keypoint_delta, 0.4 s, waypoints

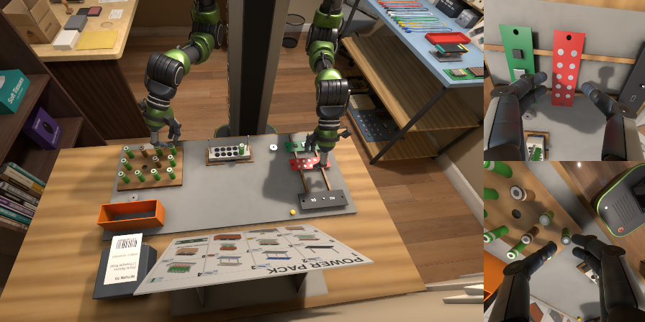R -226 586 458, 0 100 0, 52 0 86, 22, tips 0 -20 146, 12 19 147, -12 19 147. L 272 626 430, -1 100 2, 12 2 -99, 52, tips 0 35 146, 12 -34 147, -12 -34 147. Base. Camera 688, 3 84 55, 100 -3 0

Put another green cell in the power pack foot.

R500525500499499497503499504t500500500i500500500m500500500 L500500500499500504500500495t500501500i500499500m500499500 B500500500
